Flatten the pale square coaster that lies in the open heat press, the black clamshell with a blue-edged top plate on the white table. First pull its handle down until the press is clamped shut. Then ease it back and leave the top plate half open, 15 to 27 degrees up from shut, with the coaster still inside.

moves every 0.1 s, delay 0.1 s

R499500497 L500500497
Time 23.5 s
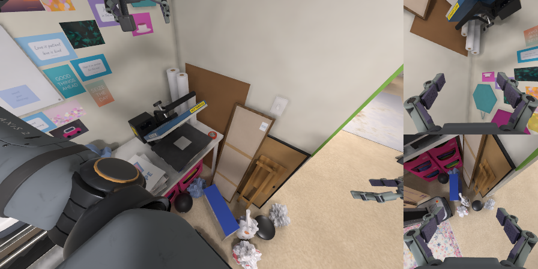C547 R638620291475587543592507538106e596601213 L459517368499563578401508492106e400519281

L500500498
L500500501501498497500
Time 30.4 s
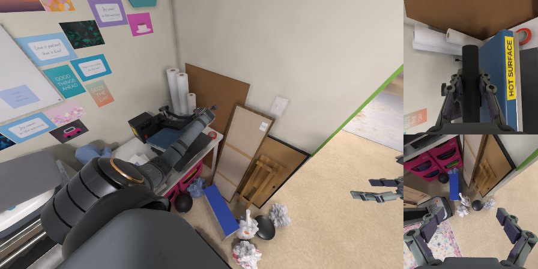C547 R638620291476587543592507538106e596601213 L493639413474553581546580462030e460618299

L521562479512500514500
L518558482511501513500
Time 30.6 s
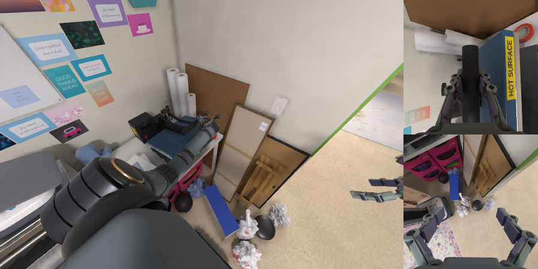C547 R638620292476587543592507538106e595601213 L496648411470545584539586468031e465621294

L514554484509501511500
L511548487508501510500
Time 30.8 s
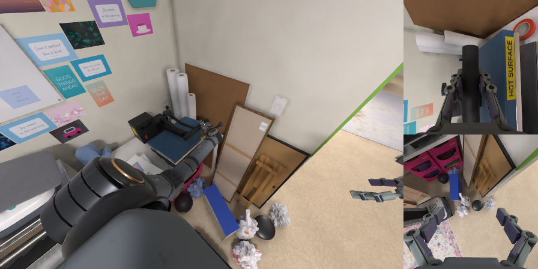C547 R637620292476587543592507538106e595601213 L498656409467537587533591473031e470622291

L508542489506501508500
L506535490505501507500
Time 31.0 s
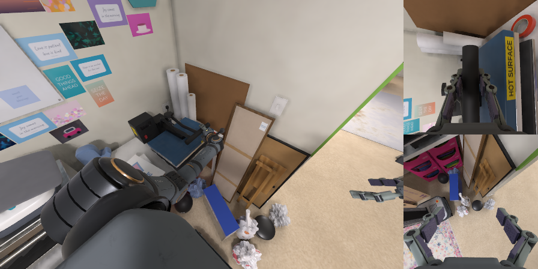C547 R637620292476587543592507538106e595601213 L500662407465532588528593477031e474622290

L503528492504500506500
L502516493503501504500
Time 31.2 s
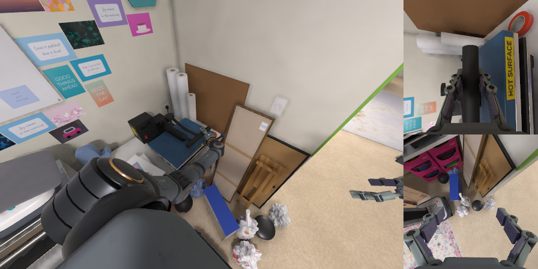C547 R637620291475587543592507538106e595601212 L501669406464528589524595480031e477621290

L500505494
hold
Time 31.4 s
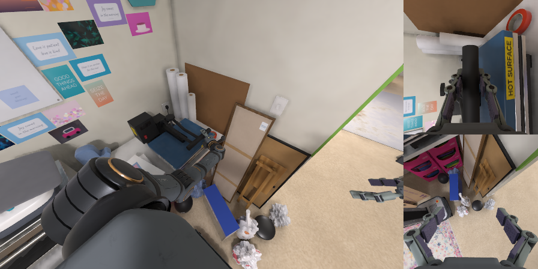C547 R637620291475587543592507538106e595601212 L501670405464526589523596482031e478620291

hold
L499500495
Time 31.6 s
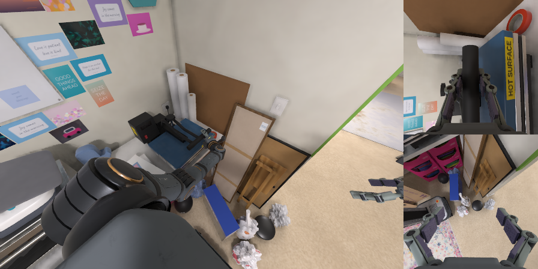C547 R637620291475587543592507538106e596601213 L502670406464526590523596482031e479620291

hold
hold
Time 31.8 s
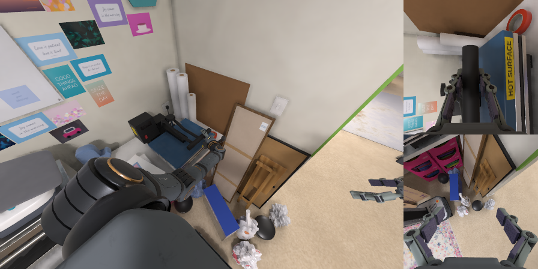C547 R638620291475587543592507538106e596601213 L502670406464526590523596482031e479620291

L497493497498500499500
L496485498496500497500
L495475500494500494500
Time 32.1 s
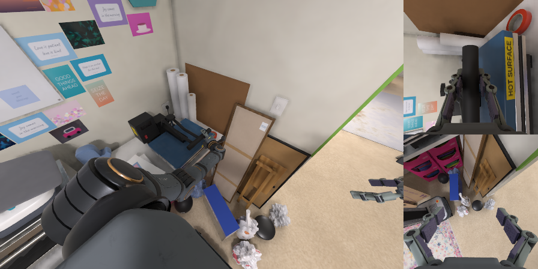C547 R638620291475587543592507538106e595601212 L502670405464528589524595480031e478621290

L493464502494500492500
L490451504494500491500
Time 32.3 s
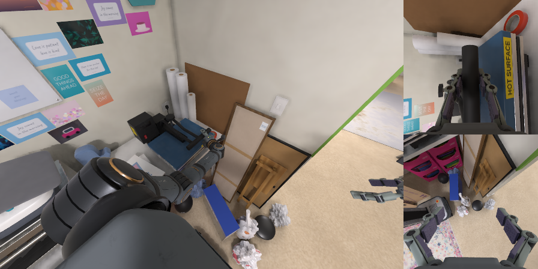C547 R637620290475587543592507538106e595601210 L500668404465534587528593475031e474622287

L488441507494500490500
R499499493 L484439510493500489500
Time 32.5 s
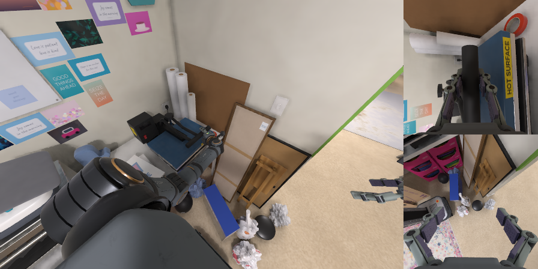C547 R637620290475587543592507538106e595601211 L499660406468539586533590471031e470623287

L483442512492500488500
L482447512492500489500
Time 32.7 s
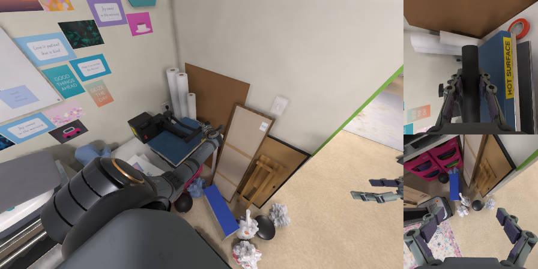C547 R637620291475587543592507538106e596601212 L498652408471546584539586467031e466622291

L482451512492500490500
L483458511494500491500
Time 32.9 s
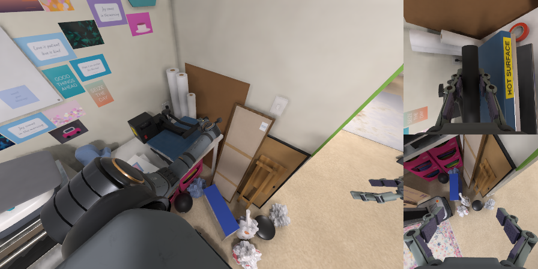C547 R638620291475587543592507538106e595601212 L495645410474552581544581462031e462620295

L485465510495500493500
L489476506
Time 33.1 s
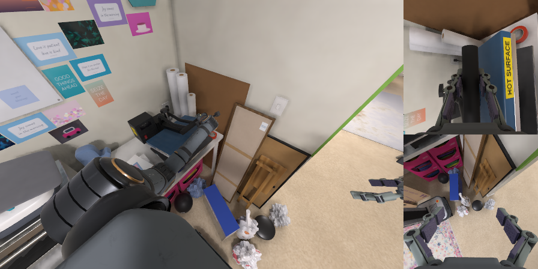C547 R638620291475587543592507538106e596601212 L493640412476556579548578459031e459618298

hold
hold
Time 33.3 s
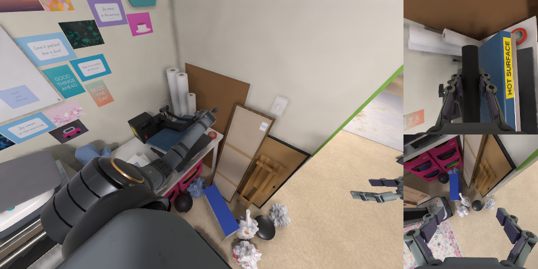C547 R638620291475587543592507538106e596601212 L492637413478558578549576458031e457617300

R500500497
hold
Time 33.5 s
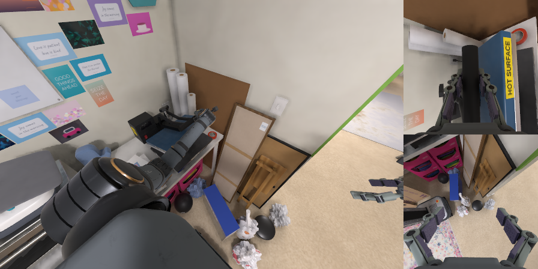C547 R638620291475587543592507538106e596601212 L492637413478558578550576458031e457617300

hold
L498496498501500501540
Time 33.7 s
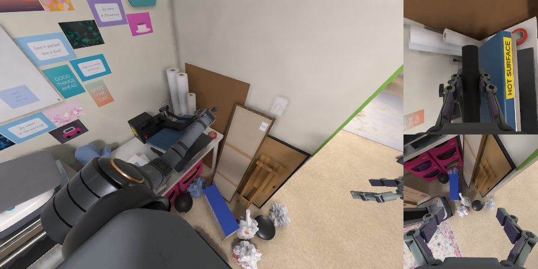C547 R638620291475587543592507538106e596601212 L492637413478558578550576458031e457617300

L498496497501500501540
L498495497501500501540
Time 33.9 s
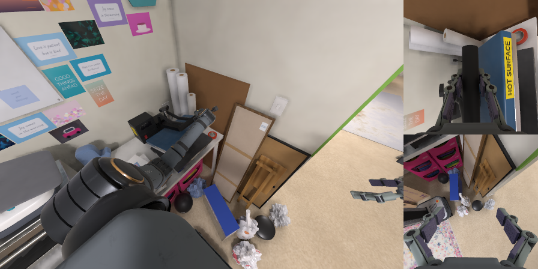C547 R638620291475587543592507538106e596601212 L492636413478558578549576458034e457617300

L499496496501499501540
L500498495500499500534
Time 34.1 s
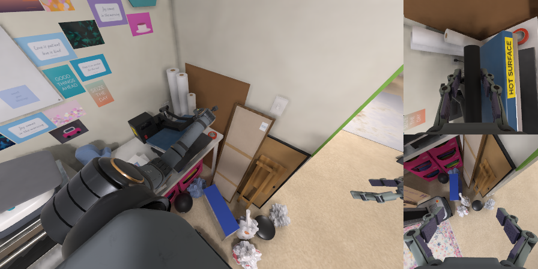C547 R638620291475587543592507538106e596601212 L492636413477557579549577458057e457617301

L501497493
L503491486500500500500
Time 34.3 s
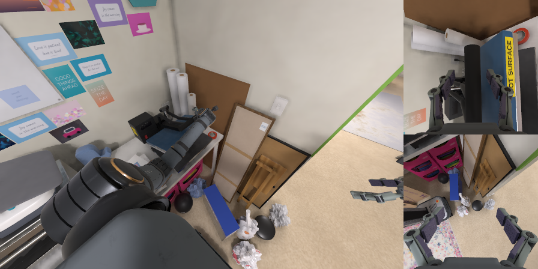C547 R638620291475587543592507538106e596601212 L492635413477558578549576459078e457617301

L506484476
L509475464
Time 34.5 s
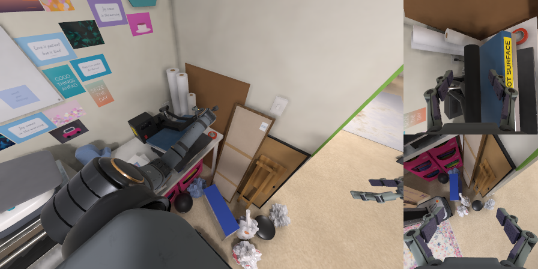C547 R638620291475587543592507538106e596601212 L493634410477558578549576458078e457617299

L512468454
L514464448
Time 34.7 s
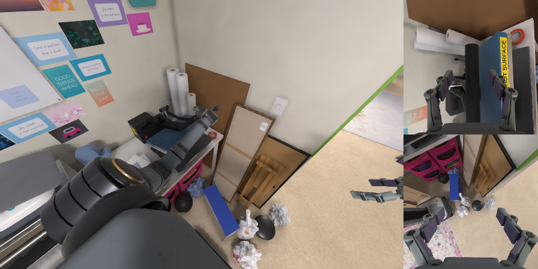C547 R638620291475587543592507538106e596601212 L494630405477557579549577458078e456619297

L515462447
L513467453
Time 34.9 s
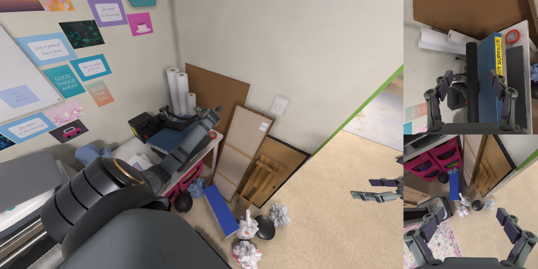C547 R638620291475587543592507538106e596601212 L497624397477557579549577458078e457621294

L511473461
L507483474
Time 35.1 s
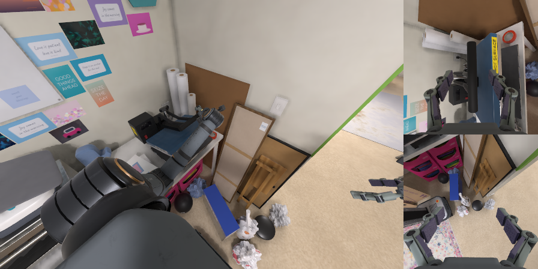C547 R638620291475587543592507538106e596601213 L498619391477557579549577459078e459623292

hold
hold
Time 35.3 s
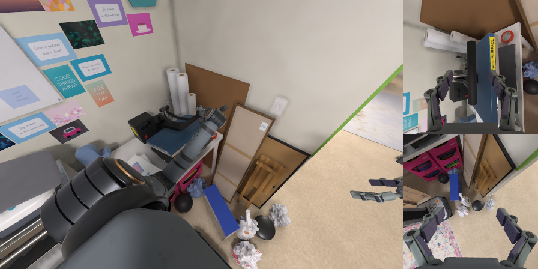C547 R638620291475587543592507538106e596601213 L499617388477557579549577458078e461623290

hold
hold
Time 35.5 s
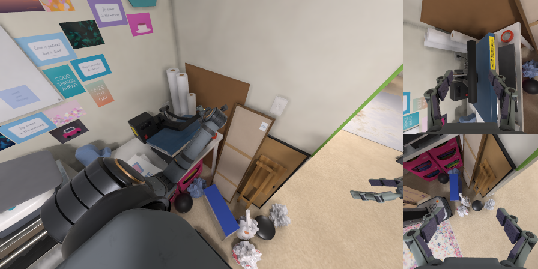C547 R638620291475587543592507538106e596601213 L499617388477557579549576458078e462623290

hold
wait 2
L501499497
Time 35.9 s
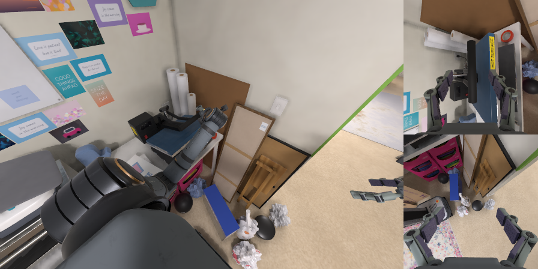C547 R638620291475587543592507538106e596601213 L499617387477558578549576458078e462623290

L502500498
hold
L502500498
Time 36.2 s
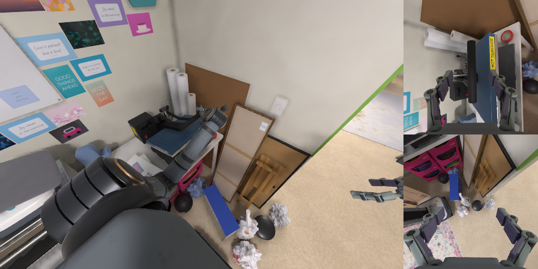C547 R638620291475587543592507538106e596601213 L500617387477558578549576458078e462623290

hold
hold
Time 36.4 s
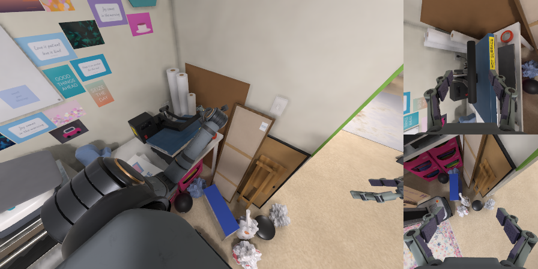C547 R638620291475587543592507538106e596601212 L500617387477558578549576458078e462623290

hold
hold
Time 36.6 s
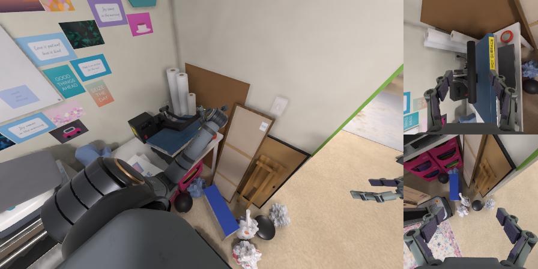C547 R638620291475587543592507538106e596601213 L500617387477558578549576458078e462623290

hold
hold
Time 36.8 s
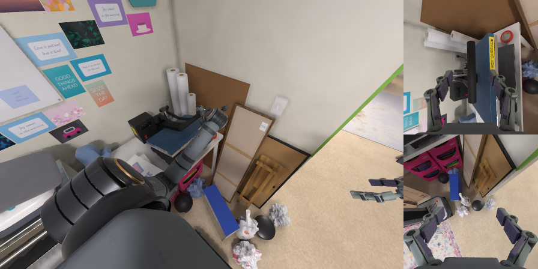C547 R638620291475587543592507538106e596601213 L500617387477558578549576458078e462623290

hold
hold
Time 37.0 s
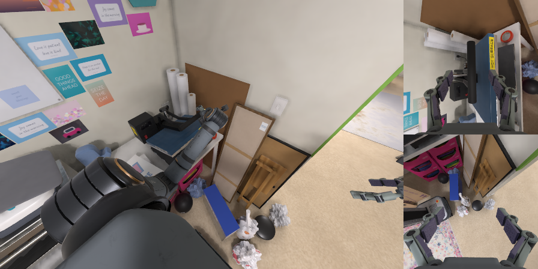C547 R638620291475587543592507538106e596601213 L500617387477558578549576458078e462623290

hold
hold
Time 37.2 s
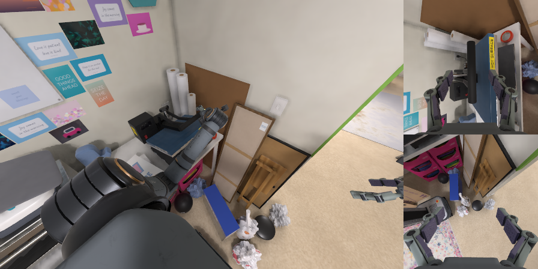C547 R638620291475587543592507538106e596601213 L500617387477558578549576458078e462623290

done
